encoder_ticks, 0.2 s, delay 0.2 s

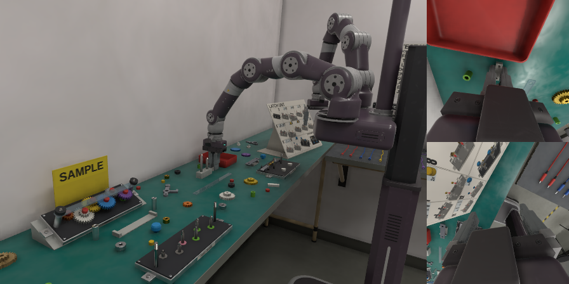R joints 47 16 28 119 -1 17 9, 256 -401 176, -1 0 -100, -82 -57 0, 94. L joints -9 71 14 59 0 36 -79, 555 109 15, 0 0 -100, -100 -4 0, 13. Torso joints 785. Base. Camera -110 1222 450, 50 -83 -24, -85 -52 4
2586,2228,2371,3407,2042,2236,2146,94,1945,2858,2208,2718,2051,2452,1147,13,785,0,0,2048

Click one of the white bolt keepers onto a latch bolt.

2587,2228,2371,3407,2043,2236,2145,94,1942,2790,2214,2764,2048,2469,1159,8,785,0,0,2048
